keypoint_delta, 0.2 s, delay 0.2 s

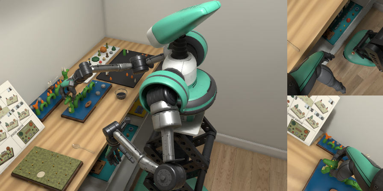R -386 917 1140, -6 100 -3, -93 -4 36, 23, tips 13 26 124, 24 64 125, 6 64 124, -10 43 56, -22 42 51. L -78 1062 846, 54 79 -31, 60 -61 -51, 96, tips 15 12 123, 21 -106 124, 4 -106 125, -13 -107 122, -28 -104 102. Base. Camera 1035, 1 62 79, 100 -1 0

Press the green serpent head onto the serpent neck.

R499506500489499505516501495t505529490i497482494m500490496r500500500l500500500 L499500500500500500500500500 B500500500
